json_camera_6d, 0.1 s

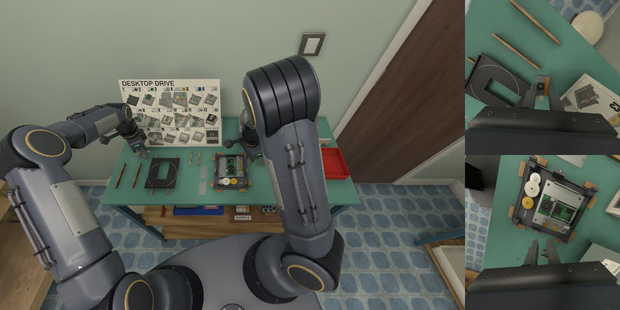R 66 19 767, 0 57 82, -46 -73 51, 16. L -390 -12 824, 0 58 81, -54 -68 49, 23. Base. Head -15 54. Camera 722, 0 -58 -81
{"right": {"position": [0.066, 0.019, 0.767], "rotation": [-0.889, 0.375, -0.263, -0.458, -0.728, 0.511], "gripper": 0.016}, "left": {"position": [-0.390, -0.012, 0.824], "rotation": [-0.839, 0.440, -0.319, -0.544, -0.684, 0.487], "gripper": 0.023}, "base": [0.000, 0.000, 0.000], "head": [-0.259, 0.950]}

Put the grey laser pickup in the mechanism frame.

{"right": {"position": [0.118, 0.011, 0.770], "rotation": [-0.775, 0.514, -0.368, -0.633, -0.629, 0.451], "gripper": 0.016}, "left": {"position": [-0.347, -0.011, 0.819], "rotation": [-0.871, 0.398, -0.289, -0.492, -0.709, 0.506], "gripper": 0.000}, "base": [0.000, 0.000, 0.000], "head": [-0.258, 0.950]}
